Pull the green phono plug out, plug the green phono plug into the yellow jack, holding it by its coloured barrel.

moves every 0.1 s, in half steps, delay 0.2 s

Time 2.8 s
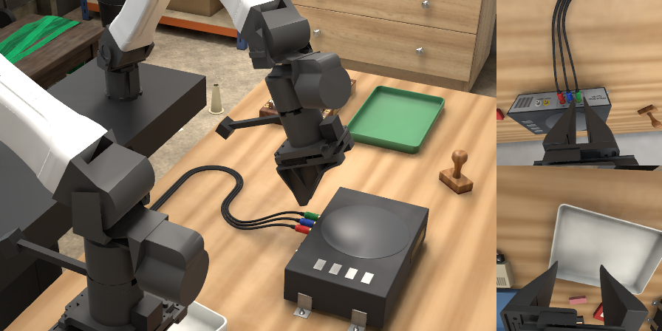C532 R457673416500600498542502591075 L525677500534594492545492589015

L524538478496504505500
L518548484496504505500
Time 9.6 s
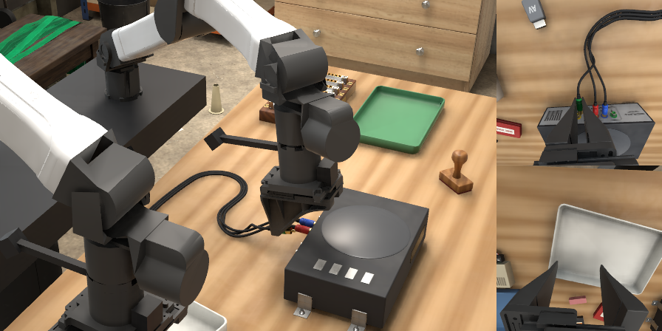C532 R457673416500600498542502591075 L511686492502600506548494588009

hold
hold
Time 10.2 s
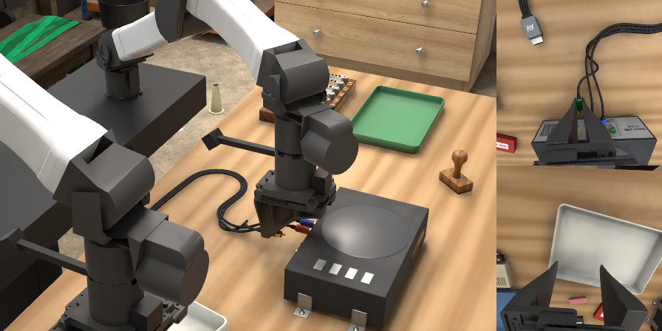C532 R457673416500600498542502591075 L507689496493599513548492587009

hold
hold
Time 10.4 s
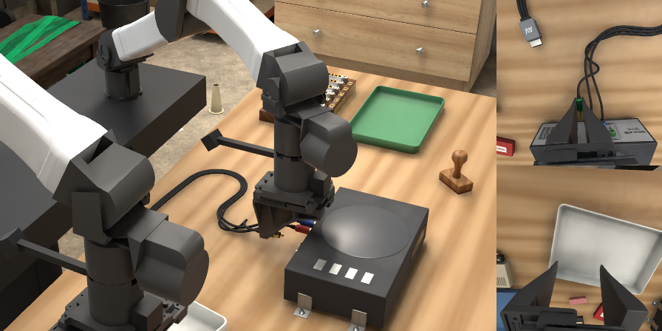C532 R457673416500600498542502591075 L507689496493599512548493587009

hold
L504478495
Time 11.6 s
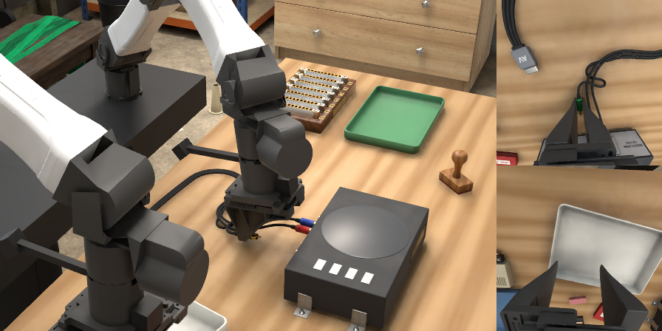C532 R457673416500600498542502591075 L505687491513599503550491586009

L515478472479494473500
L514480477483496480500
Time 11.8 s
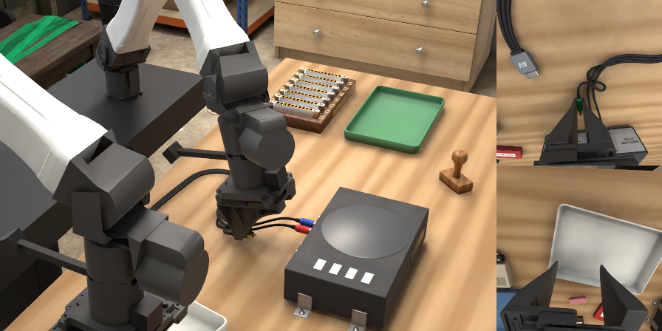C532 R457673416500600498542502591075 L505685490522598497549492587009

hold
hold
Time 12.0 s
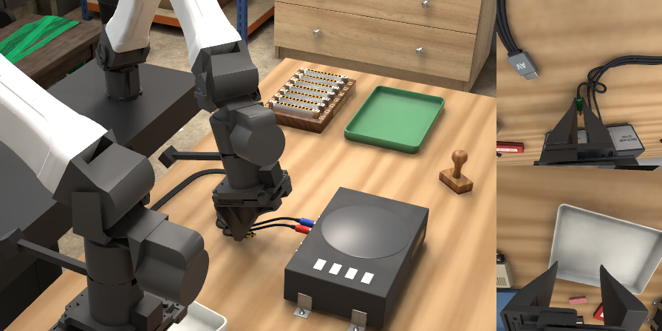C532 R457673416500600498542502591075 L506685489528596493548493587009

L508484486
hold
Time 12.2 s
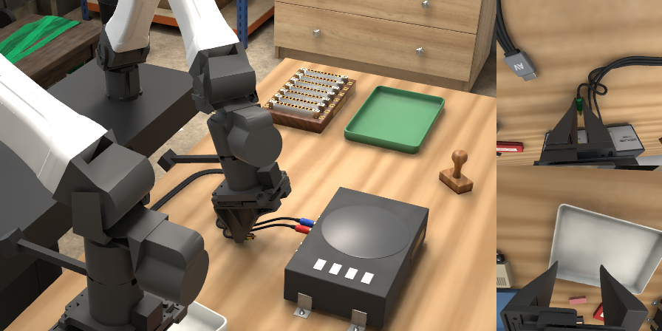C532 R457673416500600498542502591075 L506684488530595491548494588009

hold
L505496490499498494510
L504500491500498496505
hold
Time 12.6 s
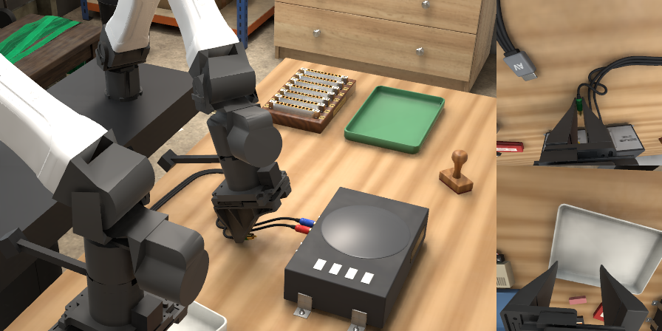C532 R457673416500600498542502591075 L506682487532594487547496588009

hold
L499504498
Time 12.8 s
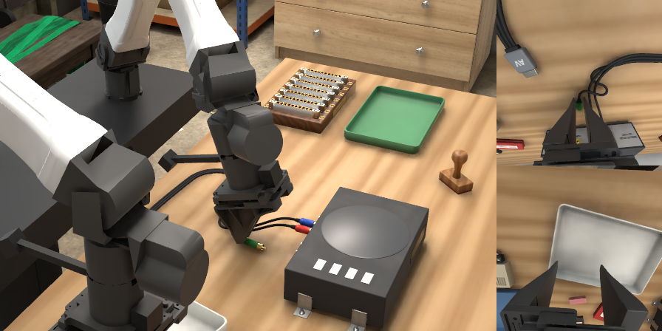C532 R457673416500600498542502591075 L507682487533593486547496588014

hold
hold
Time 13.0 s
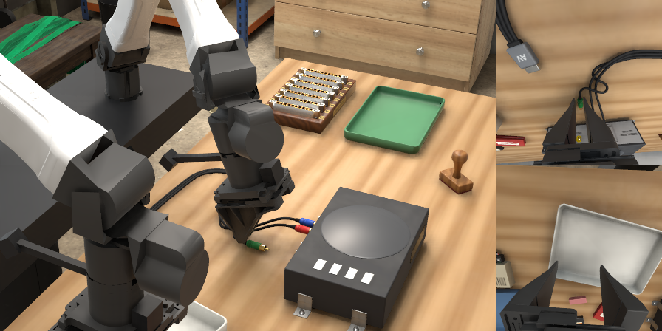C532 R457673416500600498542502591075 L507682487533593486547496588014

hold
hold
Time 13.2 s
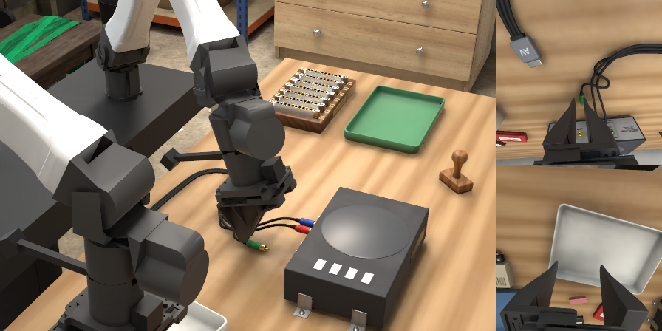C532 R457673416500600498542502591075 L507682487533593486547496588014

L503490512504498500509
L505478527503500501500
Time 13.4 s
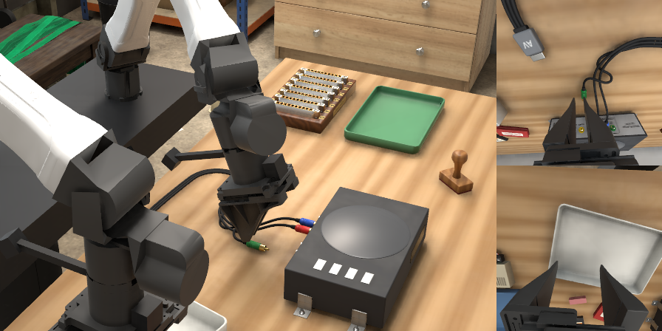C532 R457673416500600498542502591075 L507682487533593486547496588014

L501476535504500502500
L495476534503502505500
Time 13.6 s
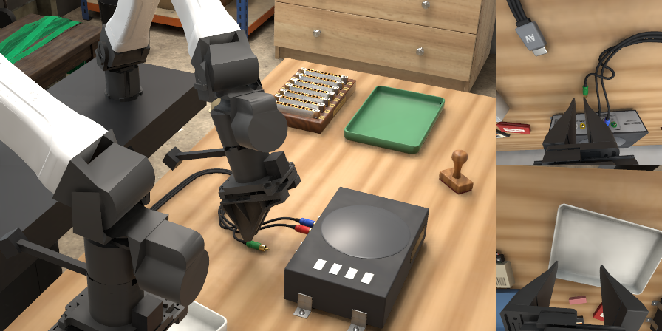C532 R457673416500600498542502591075 L507682487533593487547496588023

L494476532503502505500
L494478532503502505500
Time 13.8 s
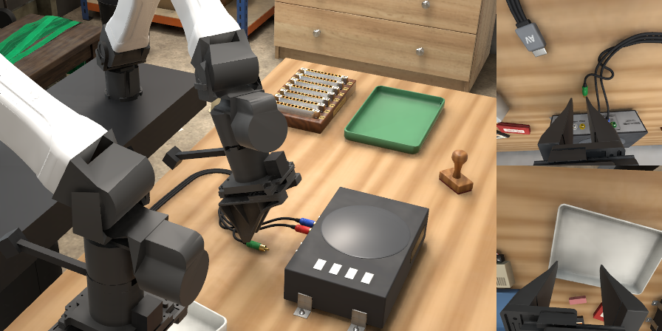C532 R457673416500600498542502591075 L507683489532594488547495588023

L494482528503502505500
L493484523503502505500
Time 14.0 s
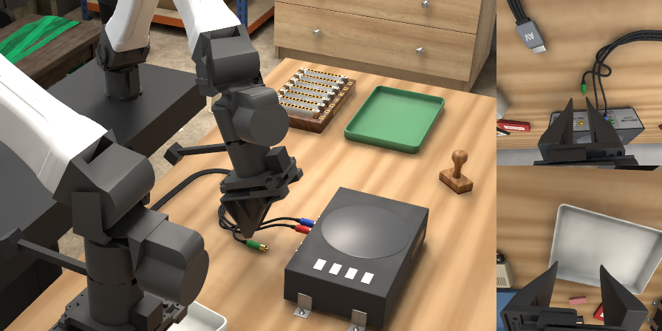C532 R457673416500600498542502591075 L507682491532594489547494588023

hold
L493484519
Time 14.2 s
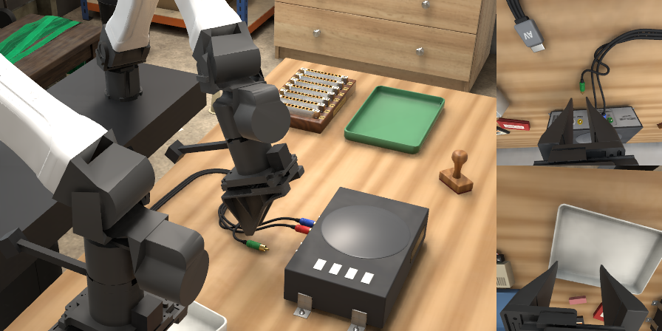C532 R457673416500600498542502591075 L507682491531594489547494588023

hold
hold
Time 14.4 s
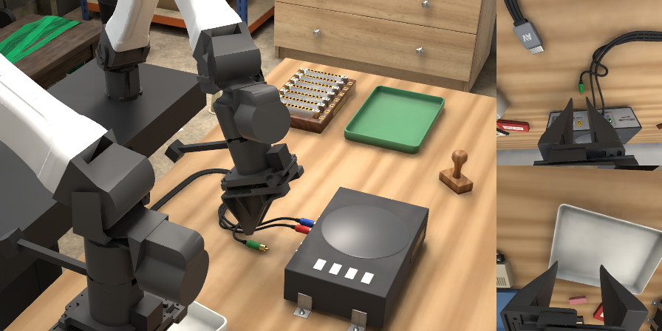C532 R457673416500600498542502591075 L506682492531595490547494588023

L502510515503502501500
L510534515506502499500
L508546514507504496500
L507554507506506494500
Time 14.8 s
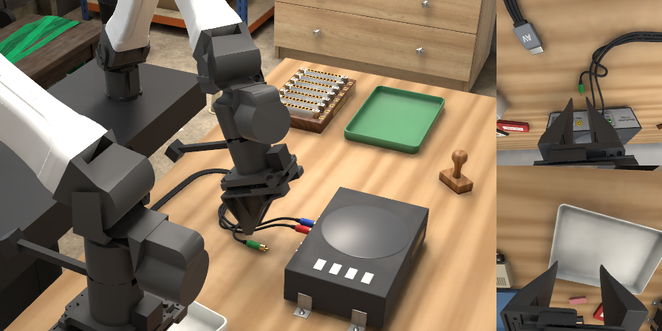C532 R457673416500600498542502591075 L506682492531595490547494588023

L506560506
L504564507506506494500
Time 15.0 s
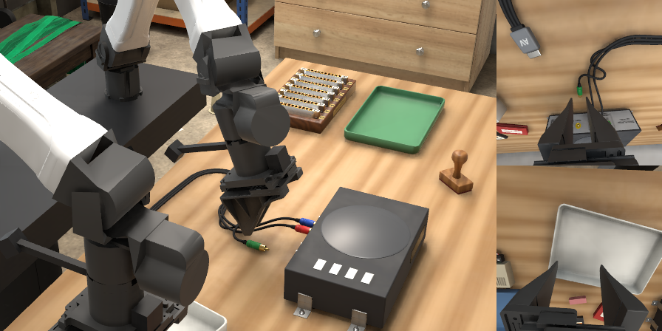C532 R457673416500600498542502591075 L506684493531595491548493588023

L504560510
L505554508
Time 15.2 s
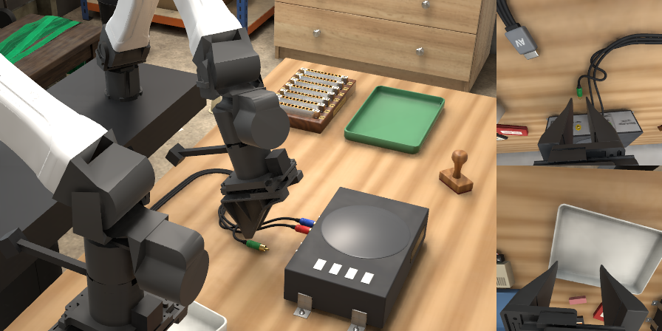C532 R457673416500600498542502591075 L506685493532594491548492587023

L506544506
L508536505
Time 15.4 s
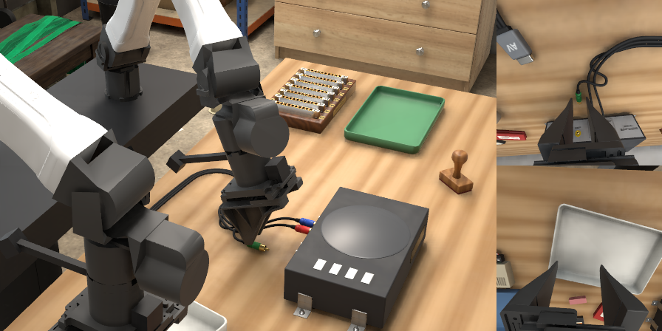C532 R457673416500600498542502591075 L506689493532594491549491587023

L506532506503502498500
L505530508
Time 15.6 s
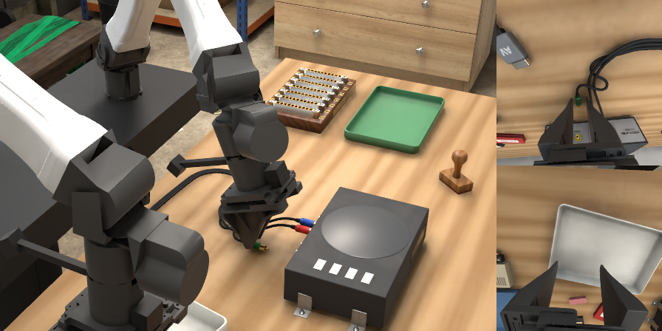C532 R457673416500600498542502591075 L506690493532594491549491587023

hold
hold
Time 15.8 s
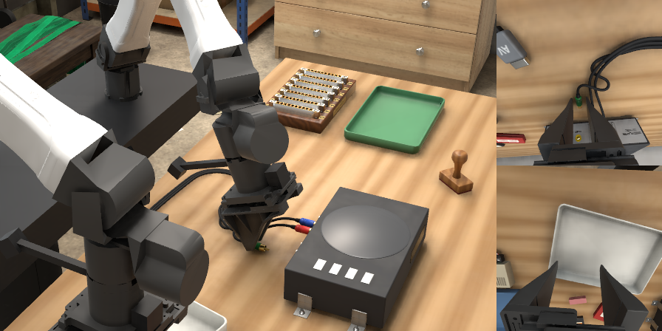C532 R457673416500600498542502591075 L507690493533594490549492587023

hold
L496530509
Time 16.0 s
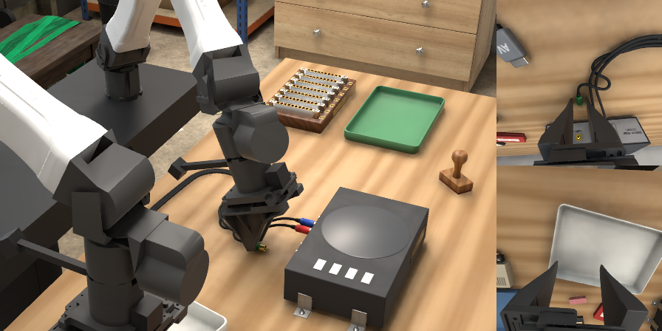C532 R457673416500600498542502591075 L507690492533594490550492586023

L493526504503500498500
L493520500502500499500
L496512498501498497476
L500502496498498497500
L500494493497498495500
hold
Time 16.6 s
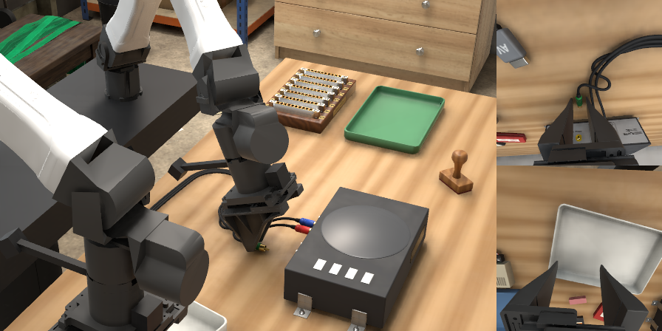C532 R457673416500600498542502591075 L507691492533594490550492586017

hold
hold
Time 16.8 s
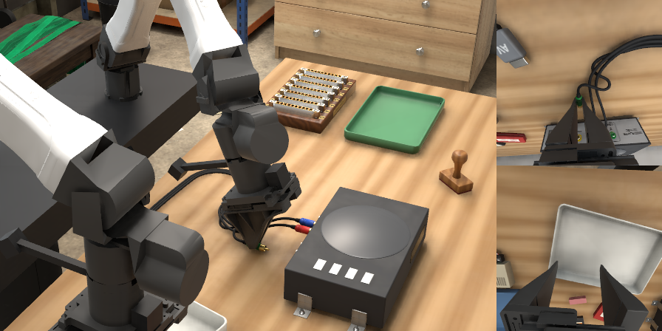C532 R457673416500600498542502591075 L507691492533594490550492587009

L500494493495498496500
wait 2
L505466485493498493500
L508438479490498492500
L511418472489496490500
L515406464488494489500
L530424465495492492500
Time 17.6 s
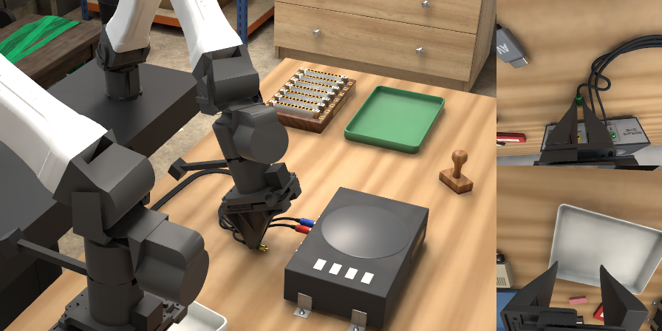C532 R457673416500600498542502591075 L507690492533594489549492587009

L543458471501490494500
L545482481506494499500
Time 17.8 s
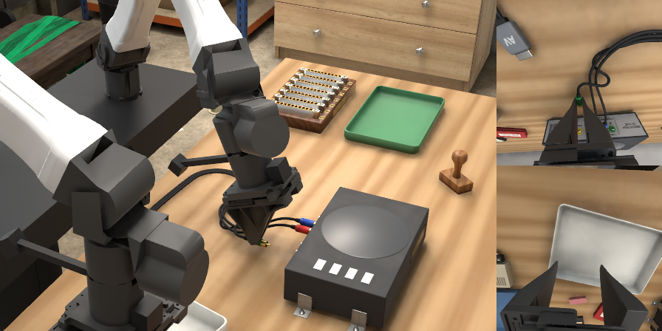C532 R457673416500600498542502591075 L508687490534593488549493587009

L541510493511498503500
L525532510514500508500
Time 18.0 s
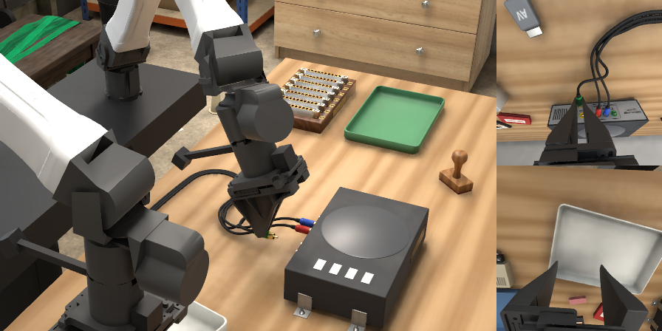C532 R457673416500600498542502591075 L511680486537592485548495588009

L512532516514502510500
L508520509
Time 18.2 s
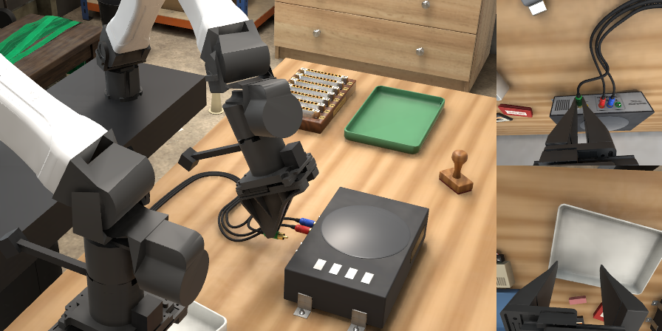C532 R457673416500600498542502591075 L514680483538591485547495588009

L507510500
L508506495
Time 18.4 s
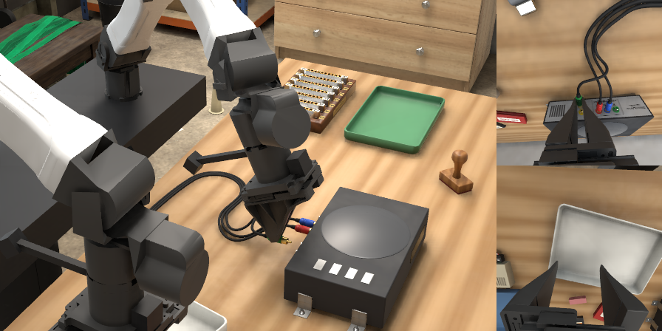C532 R457673416500600498542502591075 L515682485536593489547493588009

L510510496
hold
